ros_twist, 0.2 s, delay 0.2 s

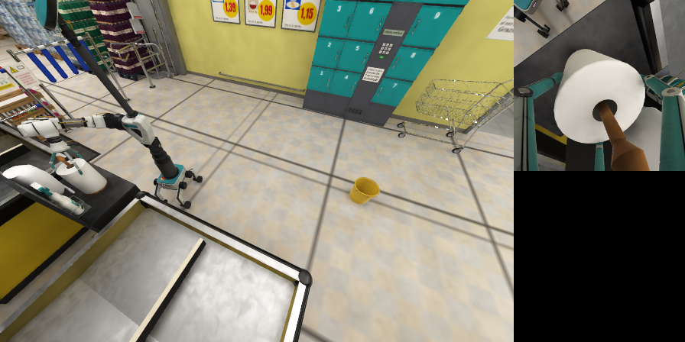R 567 -106 1100, 30 6 -95, 93 18 31, 146, tips 0 -82 200, 66 38 200, -69 41 199. Base. Camera 1104 1205 1980, -63 -10 -77, -16 99 0

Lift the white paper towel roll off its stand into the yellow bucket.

twist: {linear: {x: 0.001, y: -0.002, z: 0.079}, angular: {x: 0.00, y: 0.00, z: 0.00}}
gripper: {position: 0.125}
thumb: {thumb_x: 0.000, thumb_y: 0.000, thumb_z: 0.000}
index: {index_x: 0.001, index_y: 0.010, index_z: 0.001}
middle: {middle_x: 0.000, middle_y: 0.000, middle_z: 0.000}
cmd_vel: {linear: {x: 0.000, y: 0.000}, angular: {z: 0.00}}
